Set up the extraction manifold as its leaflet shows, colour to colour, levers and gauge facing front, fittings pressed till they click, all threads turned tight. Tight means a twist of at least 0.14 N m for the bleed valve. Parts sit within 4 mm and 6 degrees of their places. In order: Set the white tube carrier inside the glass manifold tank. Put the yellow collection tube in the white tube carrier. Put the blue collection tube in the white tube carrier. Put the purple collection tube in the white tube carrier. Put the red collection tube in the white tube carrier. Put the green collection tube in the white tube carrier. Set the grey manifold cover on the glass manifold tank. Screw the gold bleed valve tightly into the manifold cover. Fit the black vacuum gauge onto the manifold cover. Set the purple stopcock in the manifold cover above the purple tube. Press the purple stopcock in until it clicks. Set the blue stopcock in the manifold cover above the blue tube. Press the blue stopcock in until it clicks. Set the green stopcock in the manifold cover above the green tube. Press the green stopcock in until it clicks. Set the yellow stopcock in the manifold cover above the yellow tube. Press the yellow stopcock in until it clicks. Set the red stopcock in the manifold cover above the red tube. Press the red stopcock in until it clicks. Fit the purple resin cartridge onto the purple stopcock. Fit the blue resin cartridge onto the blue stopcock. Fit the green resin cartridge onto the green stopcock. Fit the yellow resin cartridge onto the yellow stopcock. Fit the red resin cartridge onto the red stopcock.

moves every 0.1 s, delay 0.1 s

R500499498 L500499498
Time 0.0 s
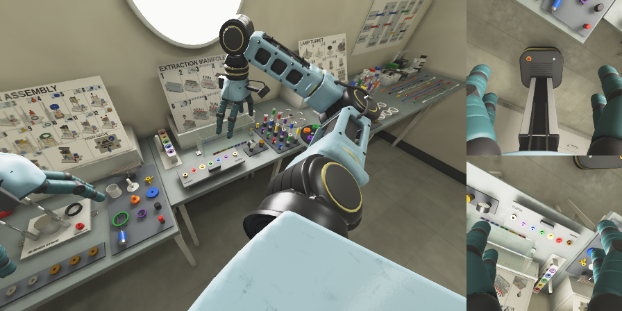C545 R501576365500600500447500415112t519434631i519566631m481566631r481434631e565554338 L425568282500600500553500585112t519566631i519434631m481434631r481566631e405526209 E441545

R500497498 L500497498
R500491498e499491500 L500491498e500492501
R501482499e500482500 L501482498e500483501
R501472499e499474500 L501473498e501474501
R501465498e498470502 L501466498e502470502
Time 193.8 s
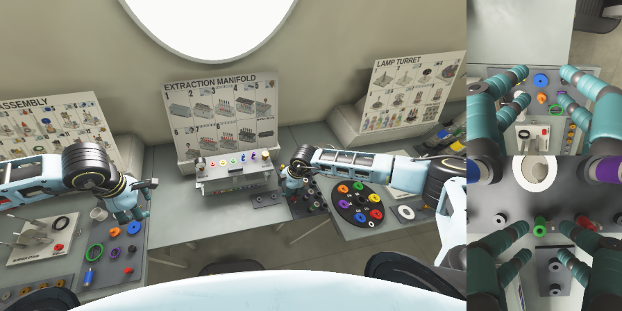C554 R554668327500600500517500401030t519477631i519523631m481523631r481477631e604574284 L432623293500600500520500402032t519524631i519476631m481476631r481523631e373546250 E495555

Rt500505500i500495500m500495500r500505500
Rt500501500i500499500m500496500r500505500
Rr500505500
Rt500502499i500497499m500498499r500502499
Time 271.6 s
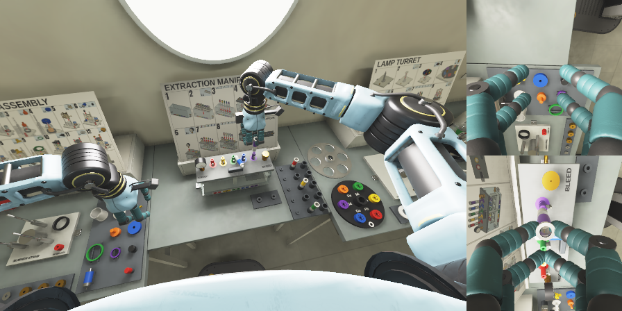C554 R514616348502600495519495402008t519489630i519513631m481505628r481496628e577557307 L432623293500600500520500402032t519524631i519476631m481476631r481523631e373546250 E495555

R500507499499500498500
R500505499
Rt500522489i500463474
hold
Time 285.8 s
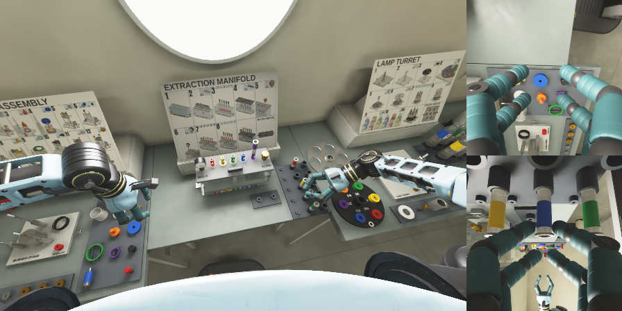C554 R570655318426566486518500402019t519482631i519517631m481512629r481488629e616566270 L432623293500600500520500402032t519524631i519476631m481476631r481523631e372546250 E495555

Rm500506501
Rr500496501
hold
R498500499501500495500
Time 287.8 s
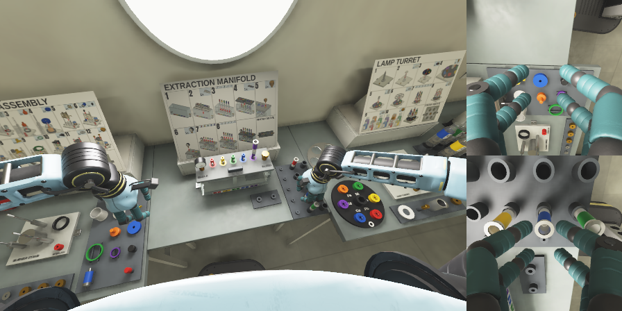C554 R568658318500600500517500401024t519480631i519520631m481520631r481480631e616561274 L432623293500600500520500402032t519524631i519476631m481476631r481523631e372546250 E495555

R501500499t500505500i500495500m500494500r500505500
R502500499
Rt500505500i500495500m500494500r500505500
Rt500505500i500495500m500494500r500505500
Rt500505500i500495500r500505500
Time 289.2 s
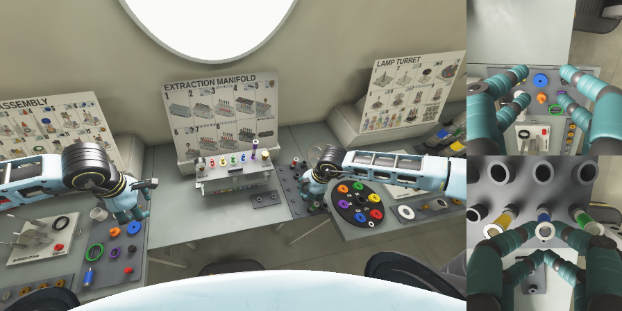C554 R569658318500600500517500401008t519489630i519513630m481504628r481494628e616561274 L432623293500600500520500402032t519524631i519476631m481476631r481523631e373546250 E495555

R499481500
R495470501
R489461504e502487500
R479453508
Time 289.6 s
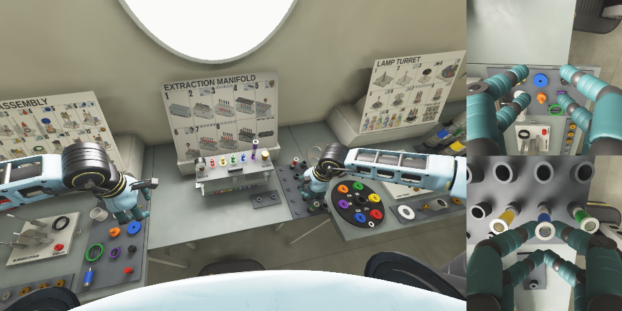C554 R568653318500600500517500401008t519489629i519513630m481504628r481494628e617560273 L432623293500600500520500402032t519524631i519476631m481476631r481523631e372546250 E495555

R469448512
R460445515
R455444518
R452445519
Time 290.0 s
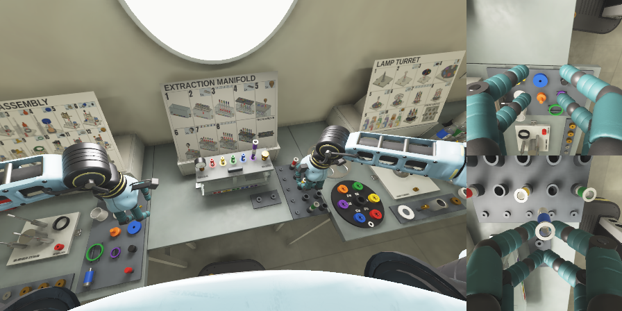C554 R560638322500600501517500401008t519489629i519513630m481504628r481494628e616556276 L432623293500600500520500402032t519524631i519476631m481476631r481523631e372546250 E495555

R450446519
R449448520e469486538
R447450520500499500500e464483539
R446452521
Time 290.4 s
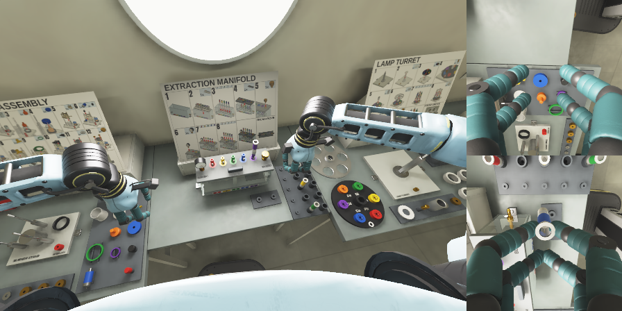C554 R545622328500600500517500401008t519489629i519513630m481504628r481494628e608553287 L432623293500600500520500402032t519524631i519476631m481476631r481523631e373546250 E495555

R444455522
R441459523
R440464524500499501500
R442474523
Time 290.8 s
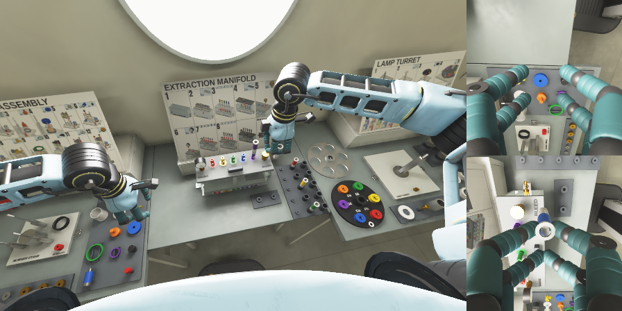C554 R528607335501600500518500402008t519489629i519513630m481504628r481494628e595548299 L432623293500600500520500402032t519524631i519476631m481476631r481523631e373546250 E495555

R447486521
R456502517
R465516513
R476530509
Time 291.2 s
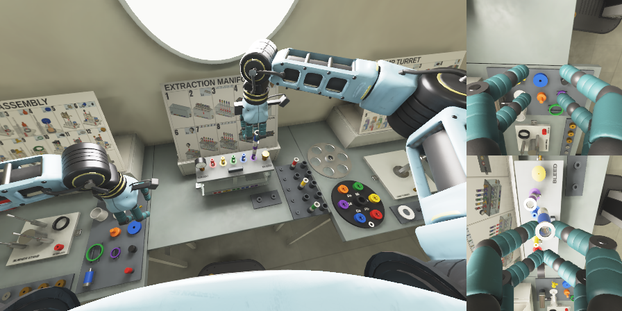C554 R511601343501600499518499402008t519489629i519513630m481504628r481494628e579546306 L432623293500600500520500402032t519524631i519476631m481476631r481523631e373546250 E495555

R485538505
R493535503
R498527501
R501516500
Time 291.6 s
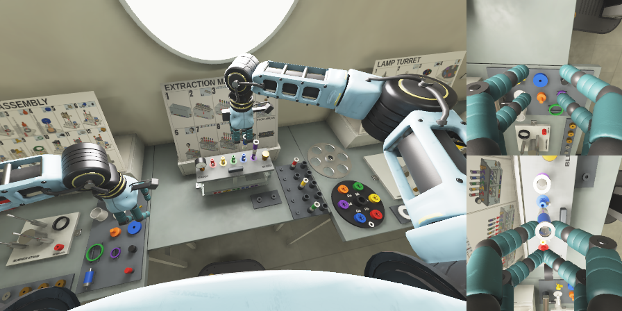C554 R504611345500600499518499402008t519489629i519513630m481504628r481494628e571550309 L432623293500600500520500402032t519524631i519476631m481476631r481523631e373546250 E495555

hold
hold
hold
hold
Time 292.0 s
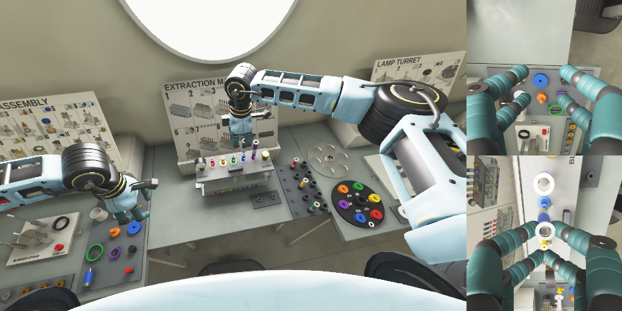C554 R504615346500600500518500402008t519489629i519513630m481504628r481494628e571552309 L432623293500600500520500402032t519524631i519476631m481476631r481523631e373546250 E495555

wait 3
R502500498
Rt500522489i500463475
hold
R502499499
hold
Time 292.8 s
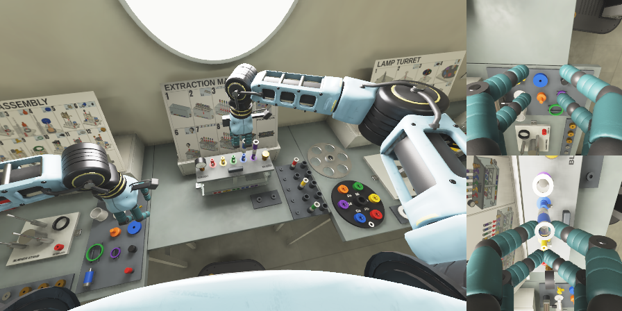C554 R504615345500600500518500402008t519488630i519512630m481504628r481494628e571552308 L432623293500600500520500402032t519524631i519476631m481476631r481523631e373546250 E495555

hold
hold
R500503499499500498500
R500506500498500497500
R499508500
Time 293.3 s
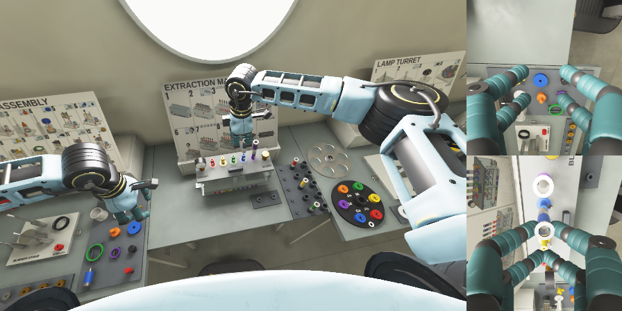C554 R504616345501600500518499402008t519488630i519512630m481504628r481494628e571552308 L432623293500600500520500402032t519524631i519476631m481476631r481523631e373546250 E495555

R500507500498500498500
R500505499
hold
hold
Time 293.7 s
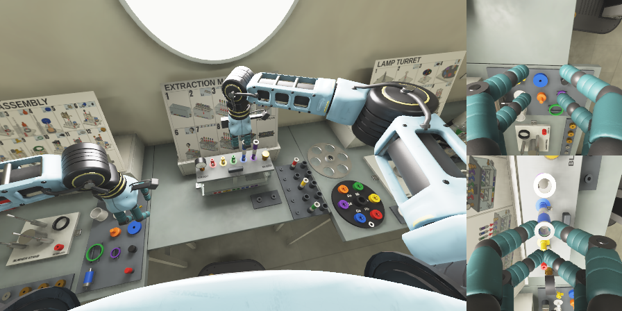C554 R504618346503600497518497402008t519488630i519512630m481504628r481494628e569553309 L432623293500600500520500402032t519524631i519476631m481476631r481523631e373546250 E495555

hold
hold
R502504499
R502507499
R503510499
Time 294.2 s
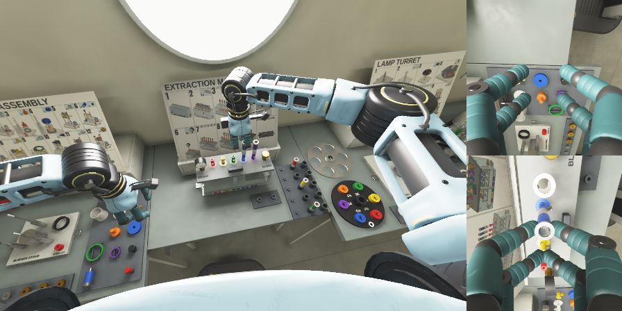C554 R504618346503600497518497402008t519488630i519512630m481504628r481494628e568553309 L432623293500600500520500402032t519524631i519476631m481476631r481523631e373546250 E495555

R503512499
R503514499
R503516499500500501500
R503515500t499524487i500465477
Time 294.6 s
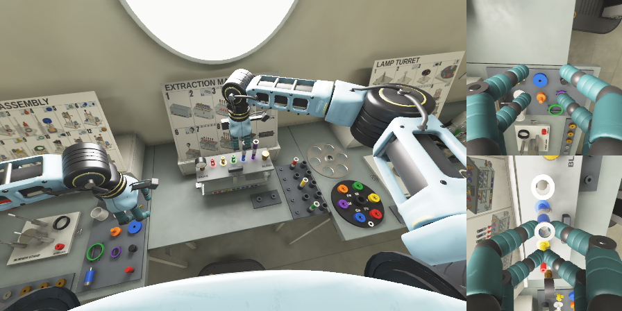C554 R505619346504600498518497402007t519488630i519512630m481504628r481494628e568554310 L432623294500600500520500402032t519524631i519476631m481476631r481523631e373546251 E495555

hold
R502503500
R500498499
R500497499
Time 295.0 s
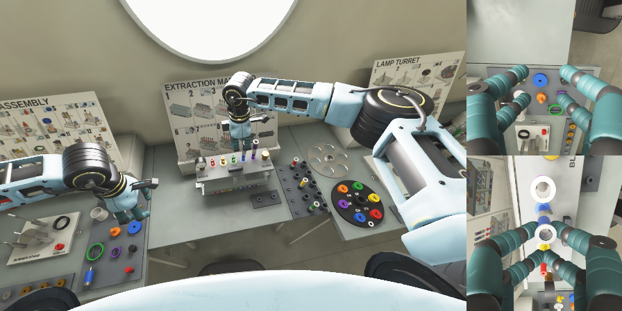C554 R505621346504600498518497402007t518489629i519512630m481504628r481494628e568555310 L432623294500600500520500402032t519524631i519476631m481476631r481523631e373546251 E495555

hold
hold
hold
R501499499t500525486i500462473m500469476r500531477
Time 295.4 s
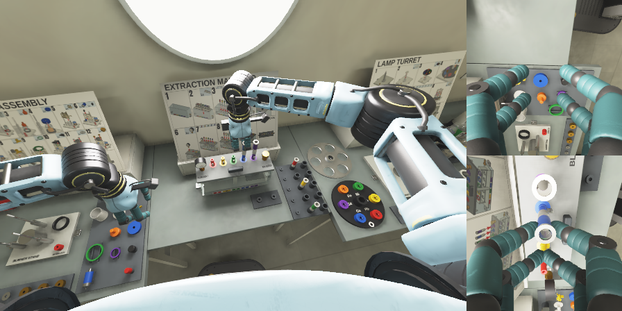C554 R504620345503600497518497402007t518489629i519513630m481504628r481494628e569554309 L432623293500600500520500402032t519524631i519476631m481476631r481523631e373546250 E495555

Rt500527484i500460470m500467473r500532474
Rr500533474
R501504499
R502508499500500499500
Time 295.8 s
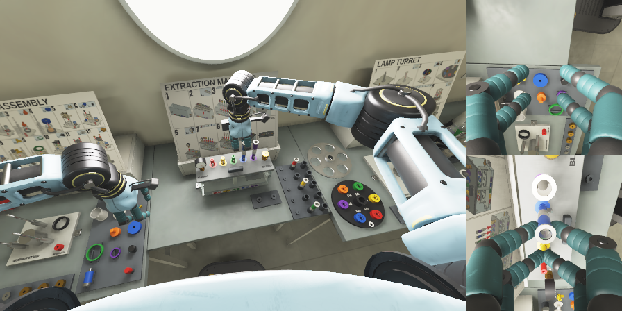C554 R504620346503600498518497402007t518489629i519512630m481504628r481495628e569554309 L432623293500600500520500402032t519524631i519476631m481476631r481523631e373546250 E495555

R502512499
R502515500499500499500
R502515500
hold
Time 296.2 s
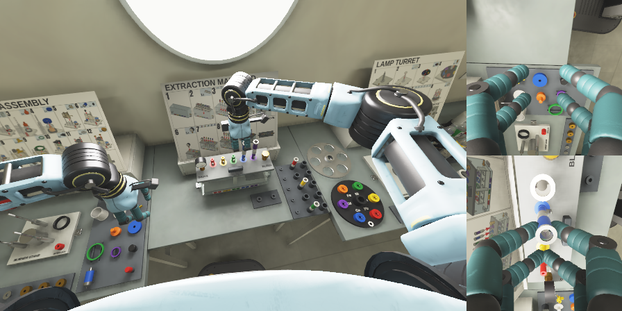C554 R505621347504600498518497402007t518490629i519513630m481504628r481495628e568555310 L432623294500600501520500402032t519524631i519476631m481476631r481523631e373546251 E495555

hold
hold
hold
hold
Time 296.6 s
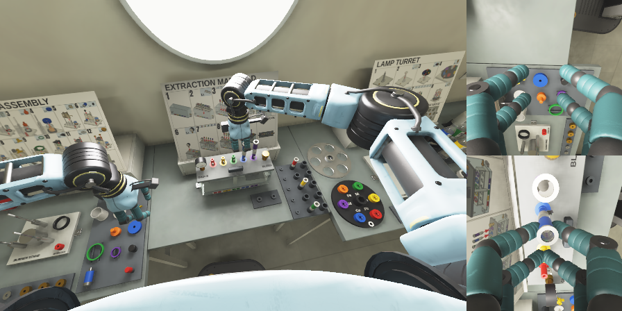C554 R505622347505600497518496402007t518490628i519514630m481504628r481495628e567555310 L432623294500600500520500402032t519524631i519476631m481476631r481523631e373546251 E495555

R502505499t500513494i500476488m500481488r500519489
R501502499t500501500i500501500m500499500r500499500
R501500499t500498500i500502500m500502500r500498500
R501498499t500496500i500504500m500504500r500496500
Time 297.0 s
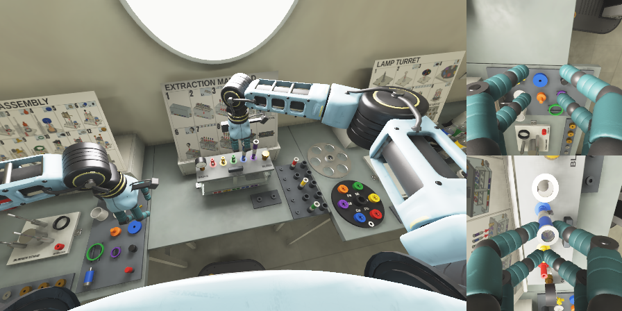C554 R505622346505600497518496402010t518490628i519516631m481505629r481493629e567555310 L432623294500600500520500402032t519524631i519476631m481476631r481523631e373546251 E495555

R501493498t500493501i500505500m500511501r500492501
R501485498t500490502i500505500m500512501r500491501
R501476498t500494502i500502500m500510502r500491502
R502469498m500506501
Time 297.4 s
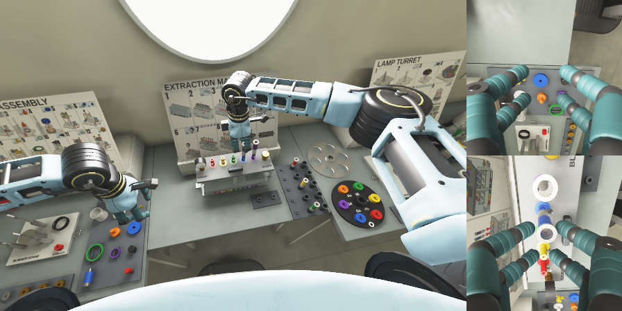C554 R504620346504600497518496402023t518481630i519521631m481515630r481485630e568554309 L432623293500600500520500402032t519524631i519476631m481476631r481523631e373546250 E495555

R507469495m500504501r500496501
R514474491
R528485483
R541496475500500500500
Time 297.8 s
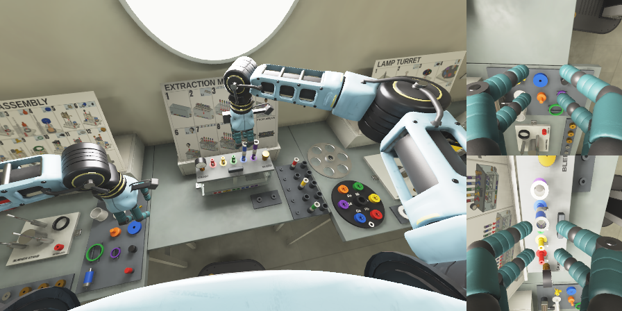C554 R507611344504600497518496402025t518480631i519521631m481520631r481481631e571550309 L432623293500600500520500402032t519524631i519476631m481476631r481523631e373546250 E495555

R551506469501500501500e556497481
R557514465
R559520464
R559524463500501501500
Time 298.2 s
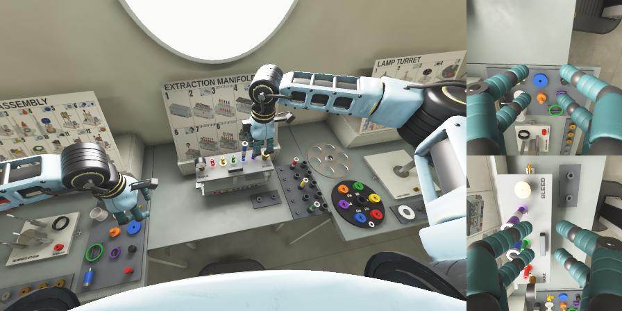C554 R521612336503600499518498402024t518480631i519521631m481520631r481480631e586549304 L432622293500600500520500402032t519524631i519476631m481476631r481523631e373546250 E495555

R558527463
R558529464
R557531464500500501500
R556533465
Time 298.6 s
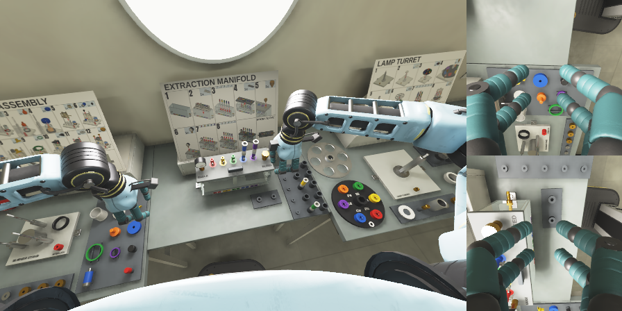C554 R539621325502600499517499402024t518480631i519521631m481520631r481480631e603551292 L432622293500600500520500402032t519524631i519476631m481476631r481523631e373546250 E495555

R555534465500500501500
R554536466
R553538467
R550539468500501500500
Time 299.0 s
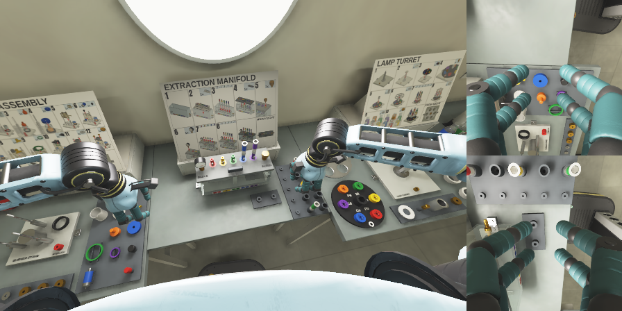C554 R556632314501600500517499402024t518480631i519521631m481520631r481480631e616554276 L432622293500600500520500402032t519524631i519476631m481476631r481523631e372546250 E495555

R542538473
R532535479
R520529486501500500500
R510522493
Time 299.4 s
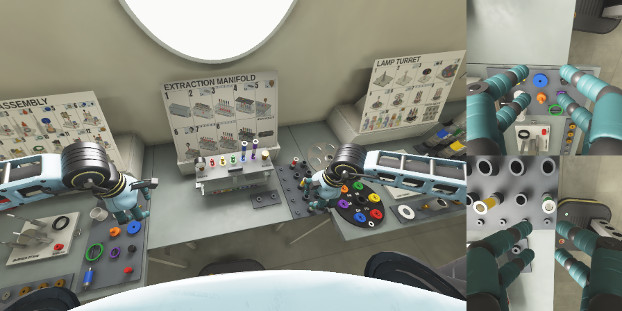C554 R569643307500600500517500401024t518480631i519521631m481520631r481480631e621555264 L432622294500600500520500402032t519524631i519476631m481476631r481523631e372546250 E495555

R504513496
R502506498500500500500
hold
R500500499
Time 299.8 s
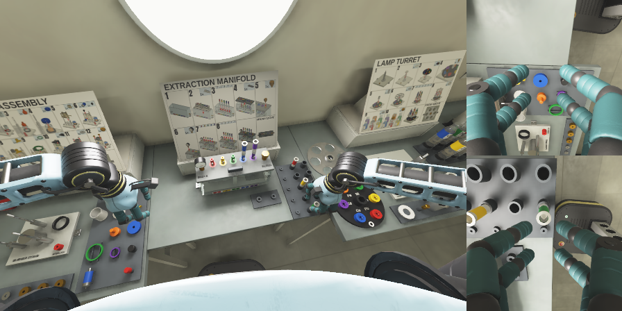C554 R571648305500600500517500401024t518480631i519521631m481520631r481480631e622556262 L432622293500600500520500402032t519524631i519476631m481476631r481523631e373546250 E495555

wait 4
R499500499
R498500500
hold
hold
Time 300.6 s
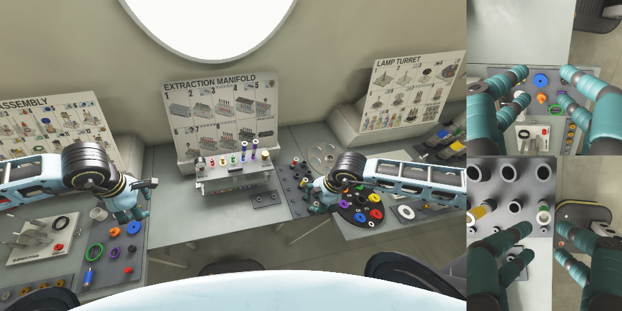C554 R570648306500600500517500401024t518480631i519521631m481520631r481480631e622556262 L432622293500600500520500402032t519524631i519476631m481476631r481523631e372546250 E495555

R500499499
hold
hold
R500506499
R500512499
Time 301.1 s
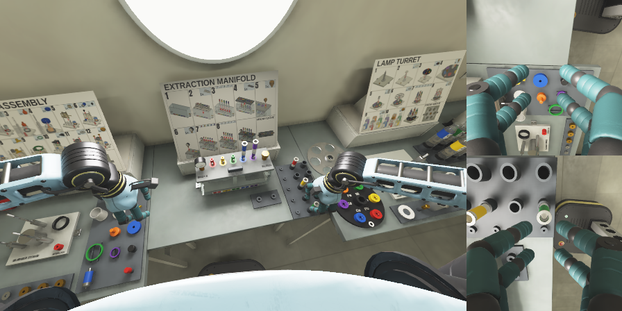C554 R570648306500600500517500401024t518480631i519521631m481520631r481480631e622556263 L432622293500600500520500402032t519524631i519476631m481476631r481523631e373546250 E495555

R500520499
R501524499e495506511
R501522499e495505511
R500517498e496503509
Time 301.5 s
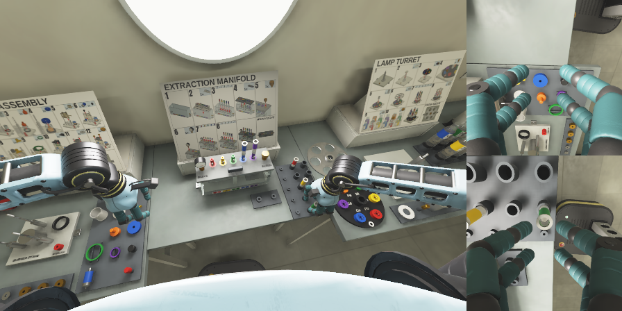C554 R570653306500600500517500401024t518480631i519521631m481520631r481480631e621557265 L432622293500600500520500402032t519524631i519476631m481476631r481523631e373546250 E495555

R500510499
hold
hold
hold
